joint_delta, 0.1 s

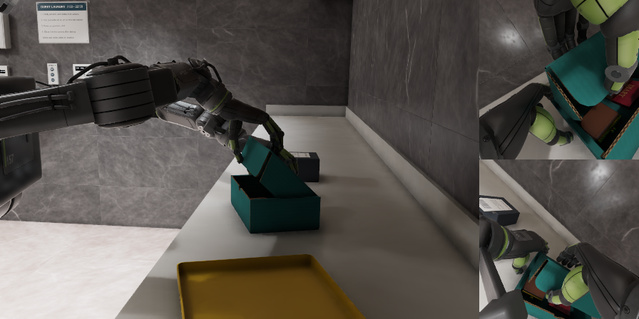R joints 100 11 -90 84 53 -73 75, 595 55 129, 22 7 -97, 97 9 22, 62, tips 15 7 124, 21 84 125, 4 84 125, -12 85 122, -27 86 109. L joints 90 42 -97 91 49 -32 61, 646 117 45, 30 -29 -91, -90 24 -37, 72, tips 15 -4 124, 23 -93 125, 7 -89 125, -10 -40 66, -22 -39 59. Torso joints 287. Base. Camera 472 -983 319, 8 98 -19, 100 -8 1

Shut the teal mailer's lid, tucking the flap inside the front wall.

R491474514419567495434498t500502500i500500500m500500500r500500500 L500501500503499501500497t501500500i501506501m500500500r500501499l501500500 B500500500
